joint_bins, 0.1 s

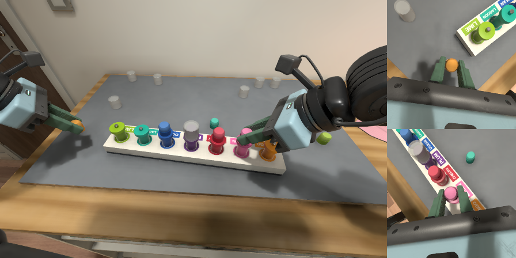R joints 119 45 -73 124 -92 66 15, 470 -60 106, 25 57 -78, 91 -42 -2, 26. L joints 101 88 -55 124 -78 72 -11, 448 352 88, 34 -36 -87, -74 -68 -1, 25. Torso joints 326. Base. Head 10 46. Camera 219 14 368, 68 12 -72, 17 -98 0

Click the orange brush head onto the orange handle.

127 128 127 128 127 127 128 3 154 120 109 130 129 133 138 0 128 128 128 128 128 128
